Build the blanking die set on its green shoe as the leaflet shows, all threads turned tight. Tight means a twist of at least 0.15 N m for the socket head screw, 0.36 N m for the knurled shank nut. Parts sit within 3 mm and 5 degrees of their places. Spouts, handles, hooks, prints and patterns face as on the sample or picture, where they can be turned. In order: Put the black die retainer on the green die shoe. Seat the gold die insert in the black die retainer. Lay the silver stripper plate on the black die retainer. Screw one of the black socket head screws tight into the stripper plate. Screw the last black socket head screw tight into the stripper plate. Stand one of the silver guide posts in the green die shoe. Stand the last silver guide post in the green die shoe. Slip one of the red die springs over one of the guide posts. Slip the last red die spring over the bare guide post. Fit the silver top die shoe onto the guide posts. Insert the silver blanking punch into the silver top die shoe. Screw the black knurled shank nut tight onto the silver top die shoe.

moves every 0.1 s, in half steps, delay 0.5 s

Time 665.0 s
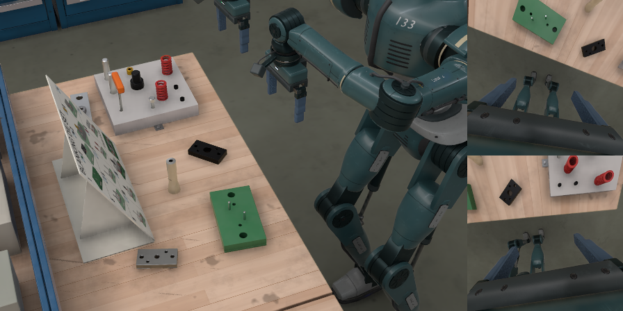C542 R492778664499600500454499589110e523707730 L523778593500600499453501588110e572736539

hold
L502492498
L505478493500498500500
L518470480500494500500
L535470461500488500500
L551480441500482500500
L562492428502476500500
L567502424502474500500
L569506423500474498500
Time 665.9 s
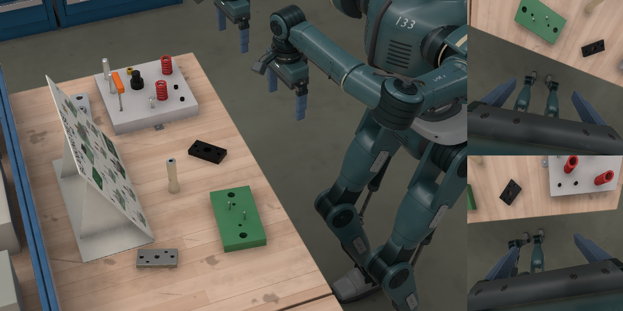C542 R492778664499600500454499589110e523707730 L524774591500600499451501587110e574734537

L569508423500476498500
L569508423500476498500e597510461
L569506421500476500500
L569506421500476500500
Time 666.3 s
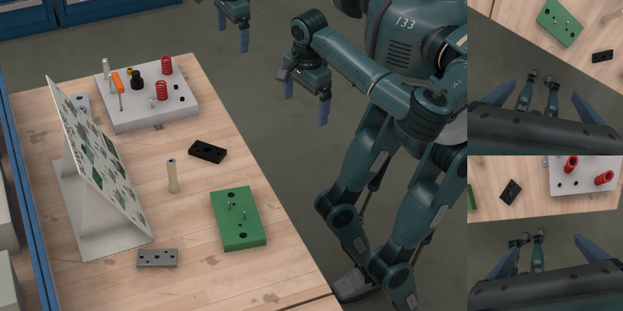C542 R492778664499600500454500589110e523707730 L535772579499600500440500580110e584734529

L567506422500474498500
L567506422500474498500
L567508424500476500500
L569508423500476500500
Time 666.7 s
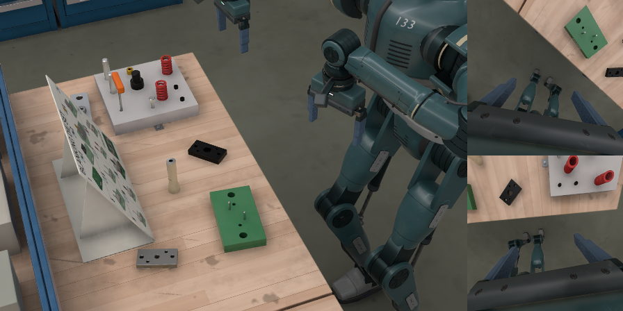C542 R492778664499600500454500589110e523707730 L552773560499600500424500565110e610738517

L564512428500478498500
L552518437500480498500
L538522454500486498500
L524522474500492500500
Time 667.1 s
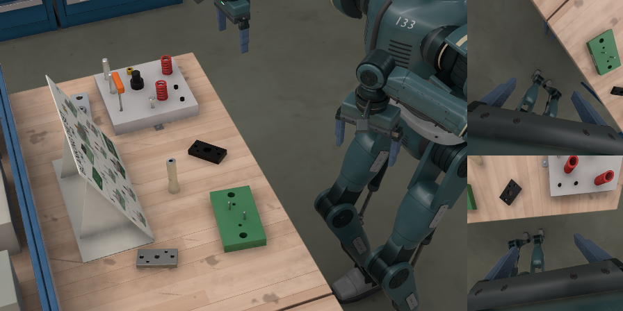C542 R492778664499600500454500589110e523707730 L565775545499600500415500552110e626742514

L511518489500496500500
hold
hold
hold
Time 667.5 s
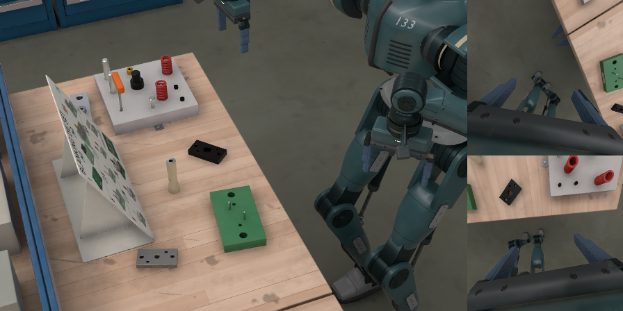C542 R492778664499600500454500589110e523707730 L577778531500600500407500538110e645748516

hold
hold
R498498504500502500500
R495496511500506500500
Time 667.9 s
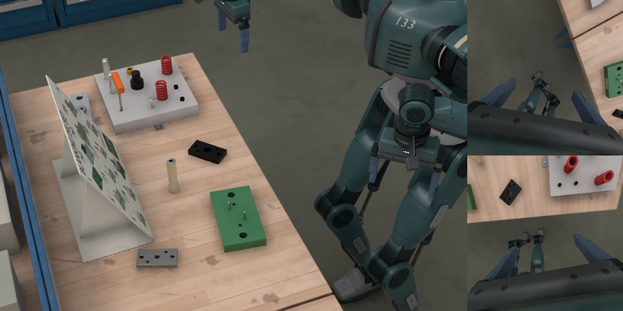C542 R492778664499600500454499589110e523707730 L579781528500600500406500535110e650749517

R494494517498508502500
R490492523498512502500
R489490529498516502500e518500520
R489490535498518502500e522500524
R490488539498520502500e523506530
R488490543496522502500e525512536
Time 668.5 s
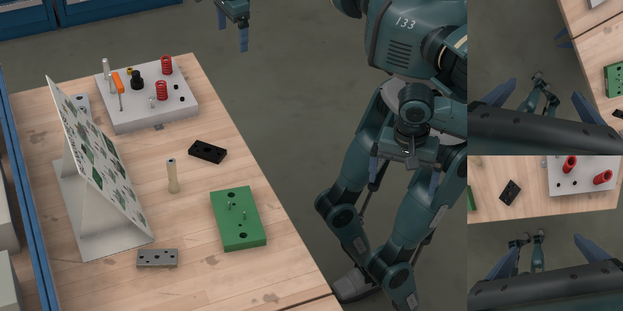C542 R491778665499600500455499589110e524707731 L579781528500600500406500535110e650749517

R488490547494526503500e528514538
R492492549494528501500e528520542
R495494551494528501500e528524542
R496500549492528499500e528530542
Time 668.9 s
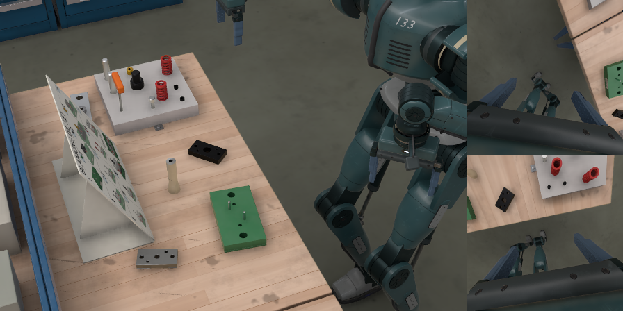C542 R489776671497600499465500594110e527708736 L579781528500600500406500535110e650749517

R498504546492528497500
R500508542489528495500
R503510536489528493500
R507516530489526493500e517550533
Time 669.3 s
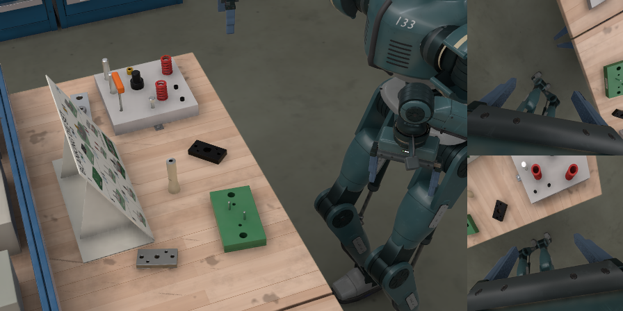C542 R487773681496600495484504599110e533712744 L579781528500600500406500535110e650749517

R506520522487524491500e511558529
R507522511487522489500e504562524
R508524501489520489500e500558518
R509526493489516489500e491562511
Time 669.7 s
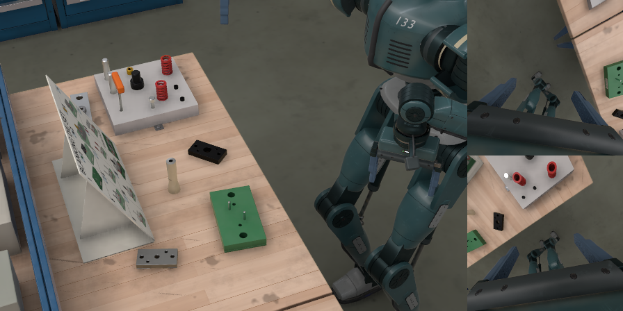C542 R486774691496599489505511599110e538720754 L579781528500600500406500535110e650749517

R508524483491512489500e484560505
R508522473491508487500e476558498
R507520467493506489500e469554493
R506516461495504490500e464546485
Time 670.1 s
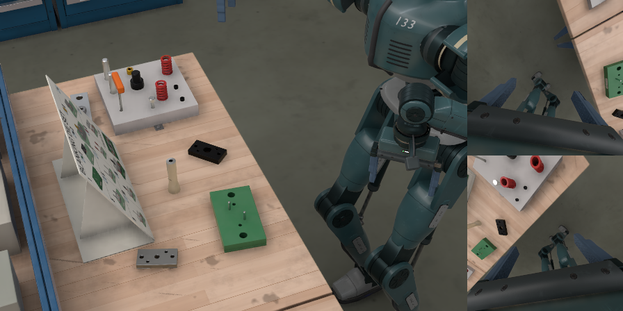C542 R488779696500598478526521594110e541735761 L579781528500600500406500535110e650749517

R508514457499502490500e462540479
R508510455501500492500e458534476
R506504453504498496500
R506500453504496498500e455526468
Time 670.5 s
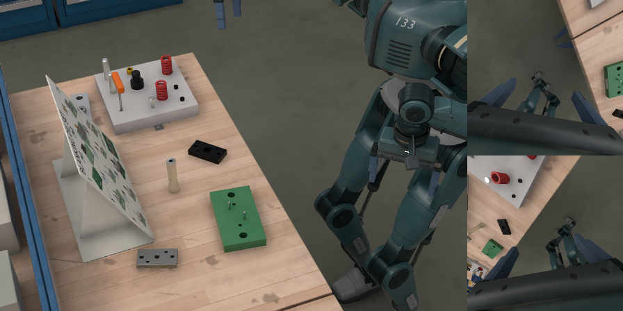C542 R490783693506596471535525590110e538744761 L579781528500600500406500535110e650749517

R506496455506496497500
R504492459510496501500
R505492463512496501500e461494465
R503490468512496503500
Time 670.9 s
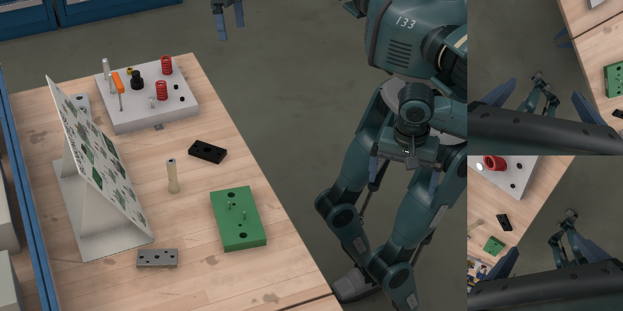C542 R491786684512595470539523589110e530753757 L579781528500600500406500535110e650749517

R501486472513498507500
R502488474513498507500
R500486478513498507500
R501488484513498509500
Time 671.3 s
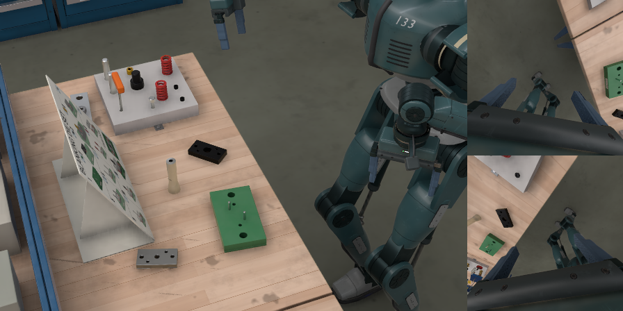C542 R492786675514596475536518591110e520759749 L579781528500600500406500535110e650749517

R499486486511500509500
R499486490511500509500
R497488492511500507500
R497490494509500507500e513390513 Le500500502
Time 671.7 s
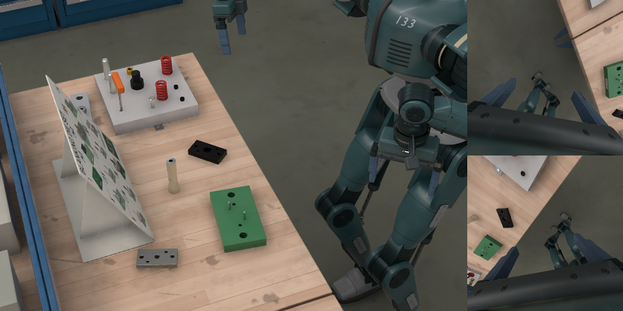C542 R493783668511598485534511593110e513758741 L579781528500600500406500535110e650749517

R497492494507502505500e518382520
R496490502505504506500
R496492504
R498498500502502502500
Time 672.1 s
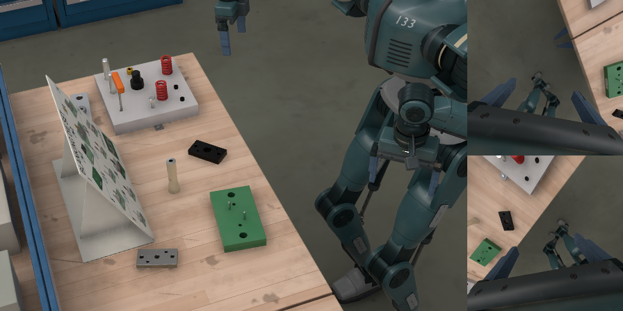C542 R492780665505600494533504594110e508757734 L579781528500600500406500535110e650749517

hold
R502500500500500500500
hold
hold
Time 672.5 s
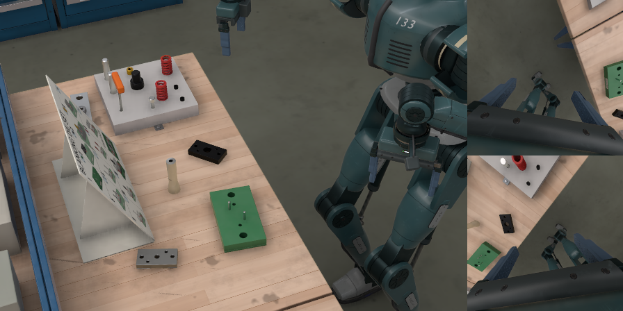C542 R492778664500600499533500594110e509743734 L580781528500600500406500535110e650749517

B501501500
B507505497
B518511493
L498502496 B529518489
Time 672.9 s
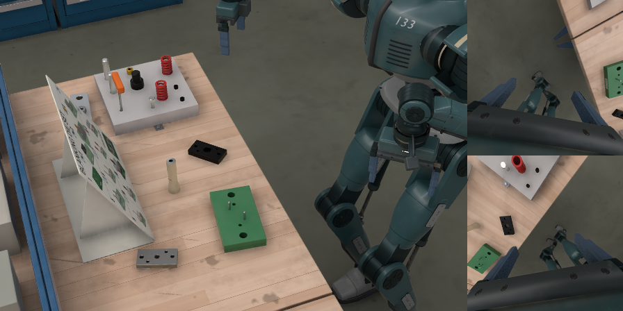C542 R492778664500600500534500594110e509741734 L579781528500600500406500535110e650749517

B539524486
B546528483
B551531481
B553533480
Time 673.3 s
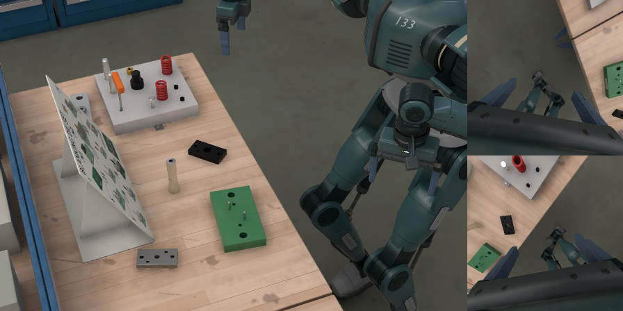C542 R492778663500600500534500594110e508742734 L579780528500600500407500536110e649749516

B553533480
B550531481
B545527483
B537522486
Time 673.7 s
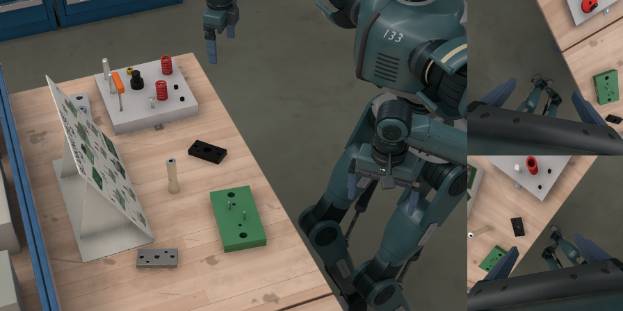C542 R483778652500600500538500592110e503742722 L564781513500600500408500539110e634749499

B527517490
B517511493
hold
hold
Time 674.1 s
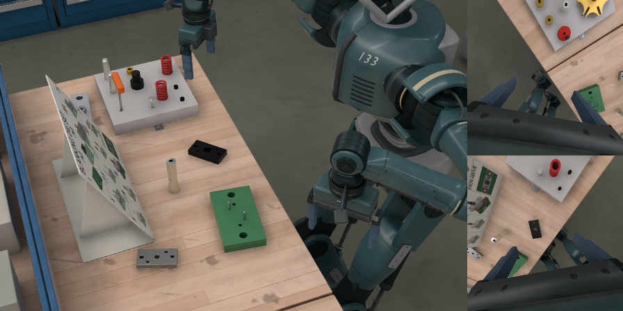C542 R470778637500600500544500590110e494742705 L543781493500600500411500545110e612749475

hold
hold
R498500498
hold
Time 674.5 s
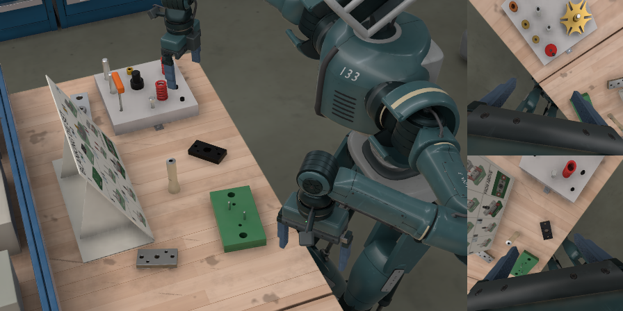C542 R461778628500600500547500588110e488742696 L529781482500600501412500548110e598749462

hold
hold
hold
R504504498
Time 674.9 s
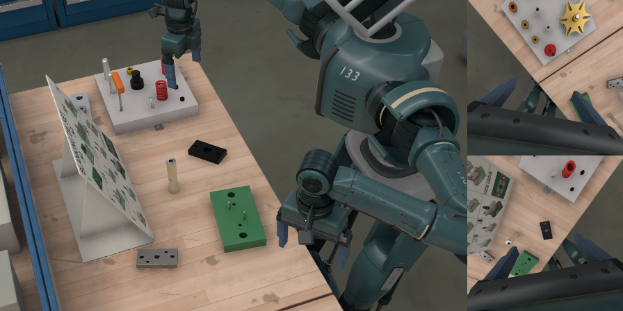C542 R462778629500600500547500588110e488742697 L530781483500600500412500548110e598749462

R508512495500500500460
R513536493500500500460
R515558491500500500460
R517578488500500500461
R521588488
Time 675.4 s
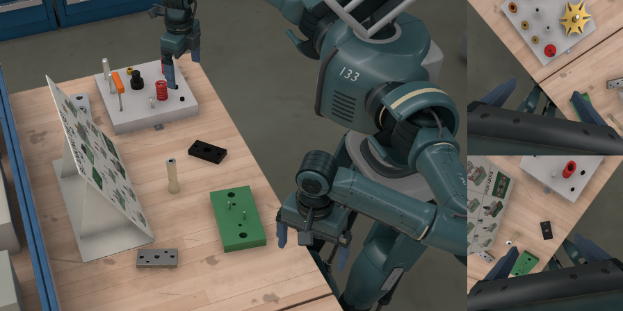C542 R462778629500600500547500588110e488742696 L530781483500600500412500548110e598749462

R523594488
R521594488
R521592488e493526495
R521590488e493522493
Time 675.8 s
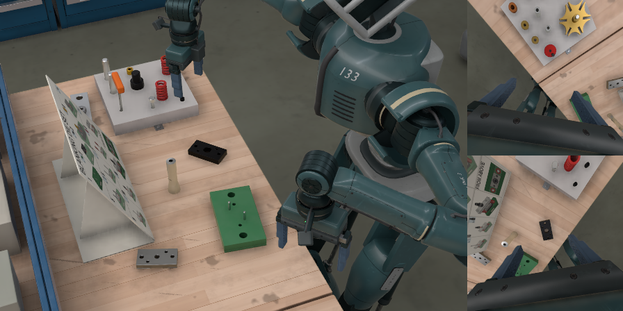C542 R464787627500600500547500588085e488744697 L530781483500600500412500548110e598749462

R517580488498498500500
R513568491
R508548495
R506532497
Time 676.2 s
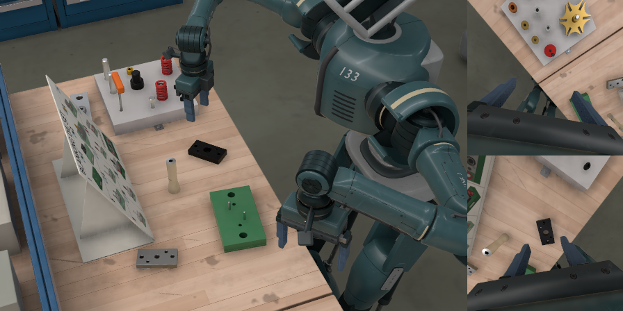C542 R469808624500600501547499588060e487751697 L530781483500600500412500548110e598749462

R502514500
R500504500
hold
R500500500
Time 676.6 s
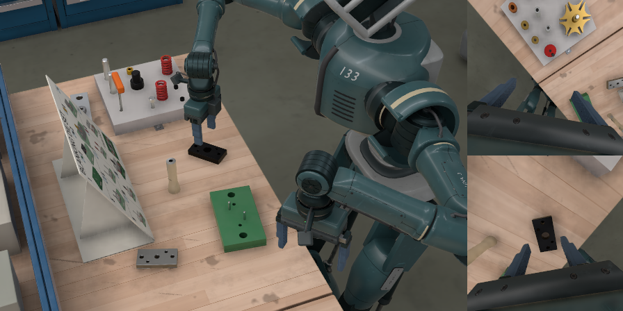C542 R472824622500600500546500589060e486756695 L530781483500600500412500548110e598749462

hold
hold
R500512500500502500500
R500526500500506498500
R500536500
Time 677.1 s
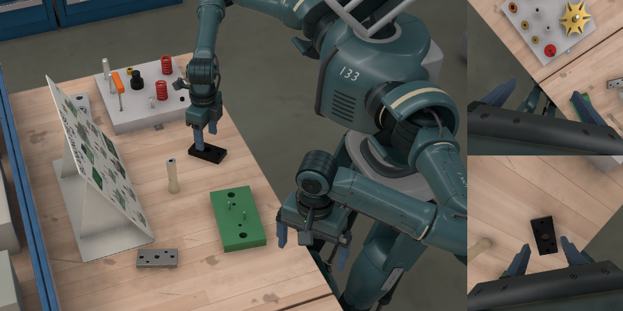C542 R472827622500600500546500589060e485757694 L530781483500600500412500548110e598749462

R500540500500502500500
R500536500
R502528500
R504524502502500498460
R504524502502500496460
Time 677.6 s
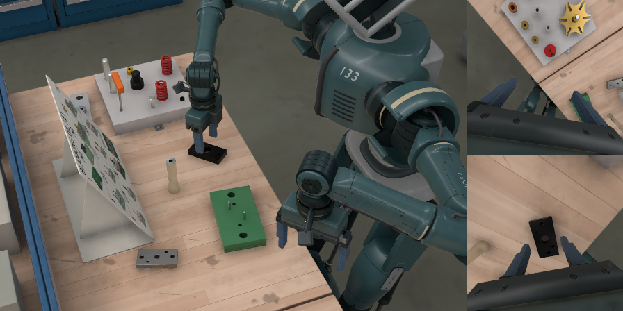C542 R472832622501600500548500587060e485759694 L530781483500600500412500548110e598749462

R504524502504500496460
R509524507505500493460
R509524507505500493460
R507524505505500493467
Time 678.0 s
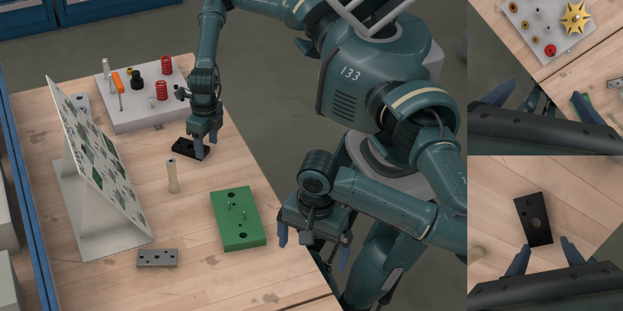C542 R472835622498600499549502587060e485761693 L530780483500600500412500548110e598748462

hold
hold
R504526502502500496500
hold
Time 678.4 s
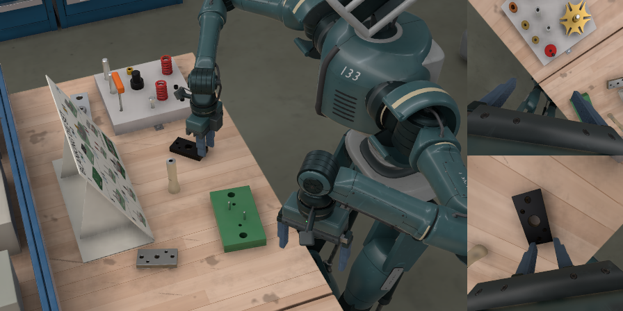C542 R472835622498600498549503587029e485761694 L530781483500600500412500548110e598749462

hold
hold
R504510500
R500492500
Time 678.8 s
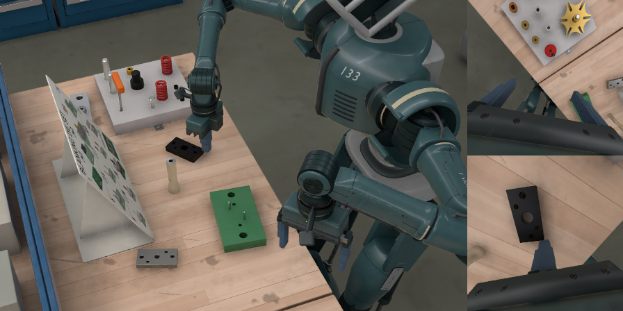C542 R472835622498600500549501587000e485761693 L530781483500600500412500548110e598749462

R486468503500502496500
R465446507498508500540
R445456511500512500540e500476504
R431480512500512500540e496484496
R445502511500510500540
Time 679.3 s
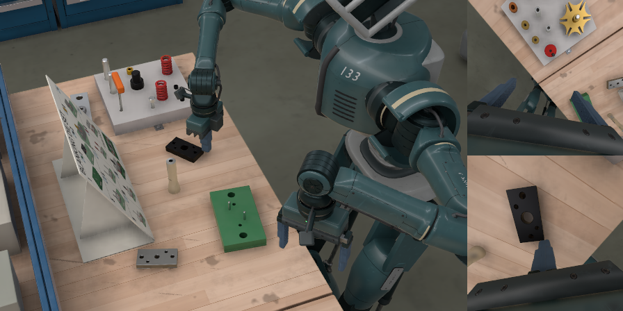C542 R472835622498600501549500587000e485761693 L530781483500600500412500548110e598749462

R469512507500506500540
R486512503500502500534
hold
hold
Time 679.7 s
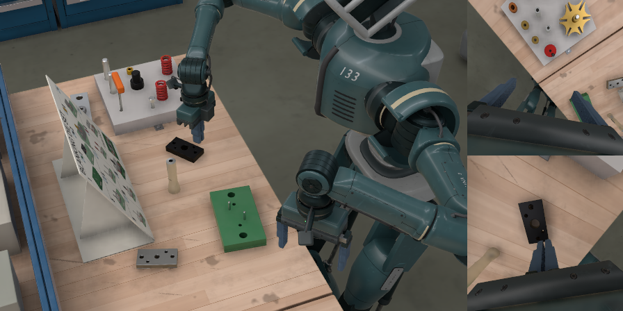C542 R465827624500600500553500585008e485757694 L530781483500600500412500548110e598749462

hold
hold
R502512498
R504524498
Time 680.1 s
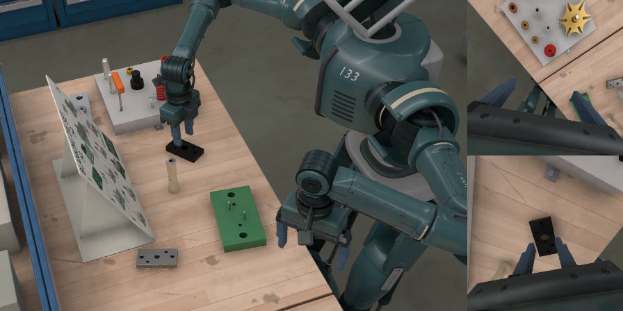C542 R457828625500600500557500582044e484757693 L530780483500600500412500548110e598749462

R502534498
R500536498
R502534500
R500526500
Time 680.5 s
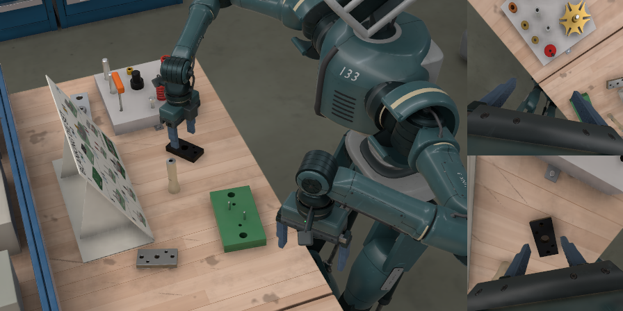C542 R457828625500600500557500582060e484757693 L530781483500600500412500548110e598749462

R500514500
R500504500
hold
R500500500500502500460
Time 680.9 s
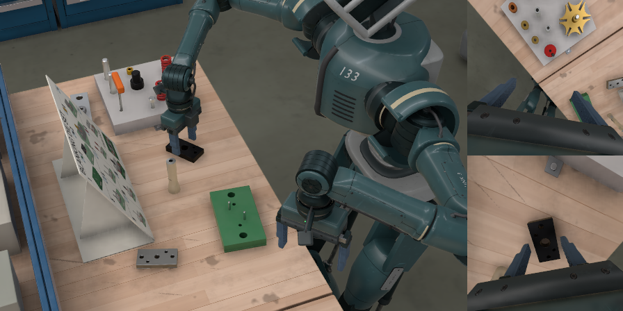C542 R457834625500600500557500582060e484760692 L530781483500600500412500548110e598749462

R500500500500502500460
R500500500500500500460
R500500500500498500490
R500500500500500500490
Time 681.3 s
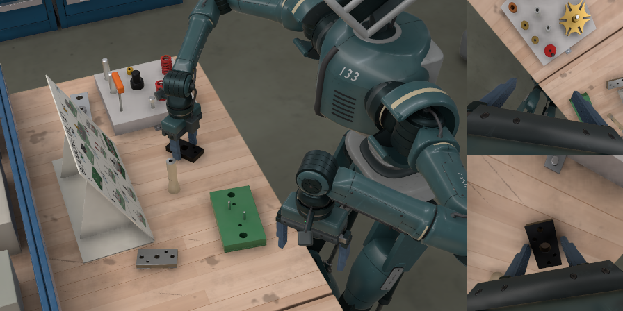C542 R457838625500600500557500582060e483761691 L530781483500600500412500548110e598749462

R500500500500500500490
hold
hold
hold
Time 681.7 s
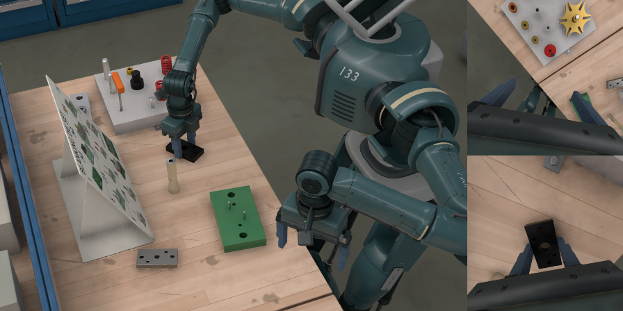C542 R457838625500600500558500582047e483761691 L530781483500600500412500548110e598749462

hold
R500484498
R502466496500502500500
R510448479500508500500
R522438458500514500500
R536444432500520500500e472484460
R546462415500528500500e462486439
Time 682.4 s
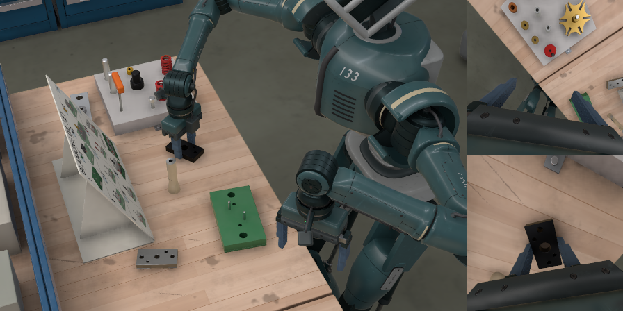C542 R458838625500600500558500582047e483761691 L530781483500600500412500548110e598749462

R550476407500532500500
R552480407500532500500
R552482407500532500500
R551484405500532500500
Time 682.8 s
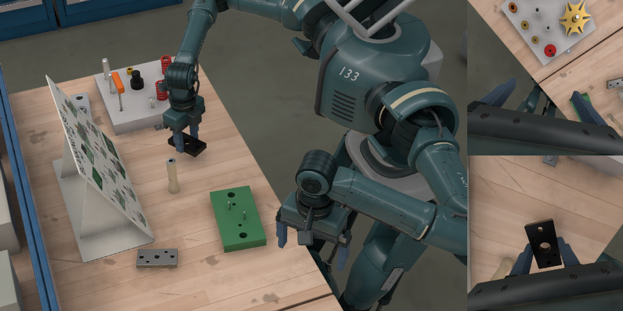C542 R461827619500600500564500577047e482759690 L530781483500600500412500548110e598749462

R551484405500532500500
R551482405498530500500
R552484407498532500500
R552486409500532500500
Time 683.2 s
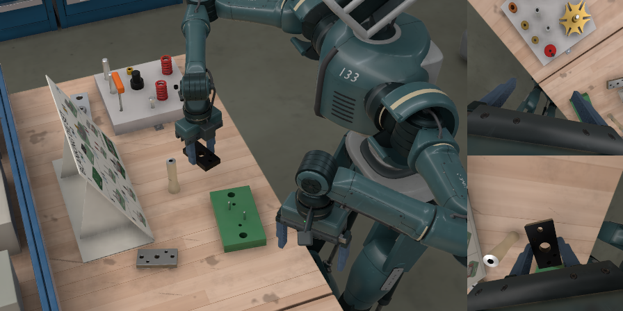C542 R471822599500600500579500561047e474757675 L530781483500600500412500548110e598749462

R547494417500528500500e504498409
R538506430500524500500e509504423
R524516454498516500500e508510453
R514522477e506512475
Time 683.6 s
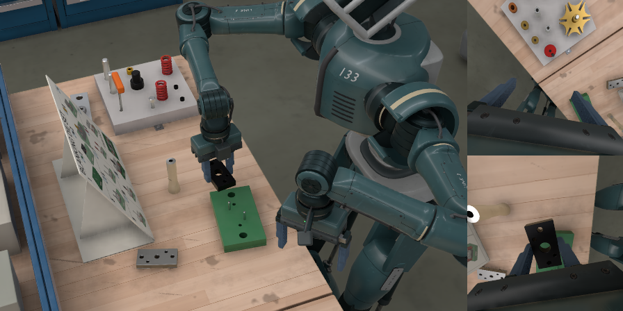C542 R482819578500600500591500541047e469758654 L530781483500600500412500548110e598749462

R503514494500502500500
hold
hold
hold
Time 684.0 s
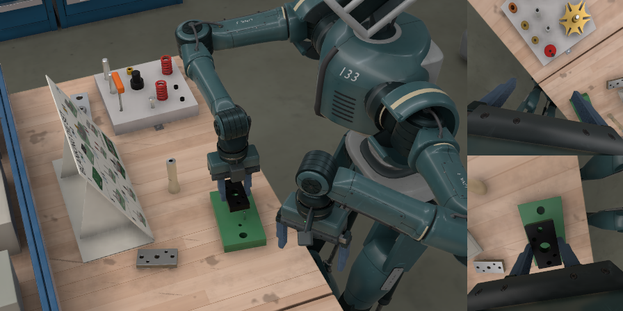C542 R491820561500600501598500522047e469759634 L530781483500600500412500548110e598749462

hold
R500498502
R498502504500502500500
R496506504
R494506505500502500500
R496506504
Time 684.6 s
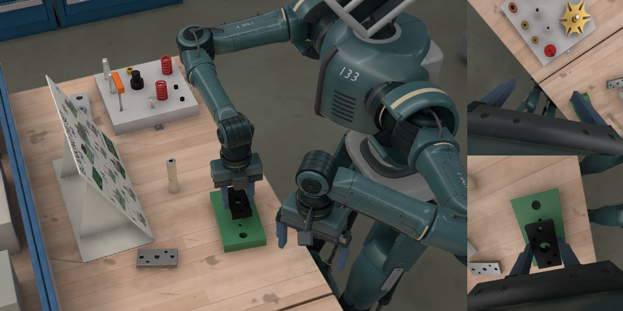C542 R492822560500600500598500520047e470761630 L530781483500600500412500548110e598749462

R498506502
R500508500
R500508500
R502508500
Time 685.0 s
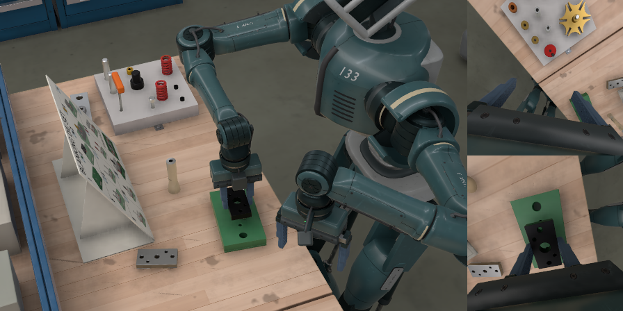C542 R492824560500600500598500519047e470761631 L530781483500600500412500548110e598749462

R500508500
R500508500
R500508500
R500514500
